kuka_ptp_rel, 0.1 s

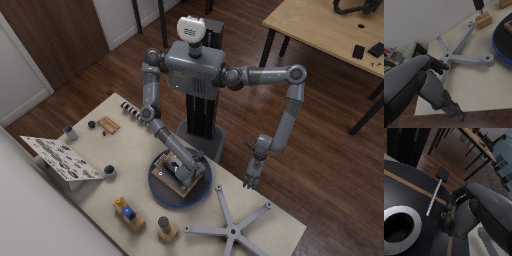R joints 60 1 -66 56 93 -83 -93, 445 144 83, 0 0 -100, -88 48 0, 1, tips 17 33 108, 25 56 109, 6 44 72, -13 40 64. L joints 63 118 -101 115 -93 14 -166, 420 427 201, -1 0 -100, -100 0 1, 96, tips 17 13 122, 29 -106 123, 6 -107 125, -18 -107 121. Torso joints 612. Base. Camera 1021 329 1516, -50 -18 -84, -33 94 -1

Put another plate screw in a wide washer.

R: PTP_REL {A1 0.10, A2 -0.41, A3 0.00, A4 -0.68, A5 -0.01, A6 0.06, A7 -0.28}
R: GRIP(0.0)
